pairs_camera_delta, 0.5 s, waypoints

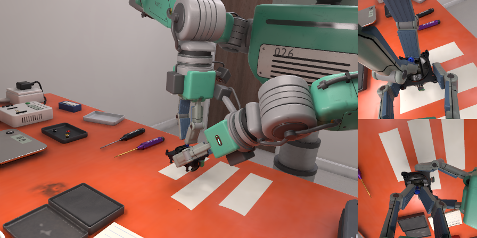R 18 34 555, -7 95 32, 44 31 -84, 11. L 26 73 560, -59 40 70, 71 -16 69, 58. Base. Camera 310, 7 -94 -32

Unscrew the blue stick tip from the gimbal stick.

R: position x=+1 y=+0 z=+0 rotation rx=+4.0 ry=-54.0 rz=-18.1 grip=+15 | L: position x=+0 y=-1 z=+0 rotation rx=+0.0 ry=+0.0 rz=+0.1 grip=-9 | base forward=+0 left=+0 turn_left=+0.0
